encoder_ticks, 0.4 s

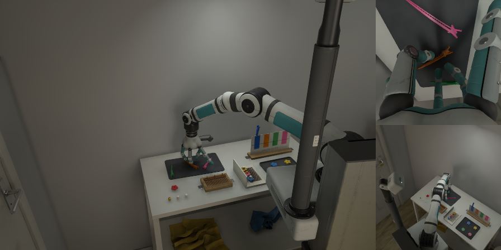R joints -40 70 52 1 59 -86, 601 462 847, -1 0 -100, -58 81 1, 31, tips 0 -27 145, 111 -36 131, 13 18 146, -13 18 145, -112 -36 130. Torso joints 727. Base. Camera -698 543 1733, 89 -4 -46, -7 -100 -4
1591,2843,2636,2057,2715,1070,31,0,-27,145,111,-36,131,13,18,146,-13,18,145,-112,-36,130,727,0,0,2048

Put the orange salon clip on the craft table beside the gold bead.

1588,2871,2628,2057,2693,1082,22,0,-21,147,112,-37,129,10,13,147,-10,14,147,-113,-37,130,727,0,0,2048
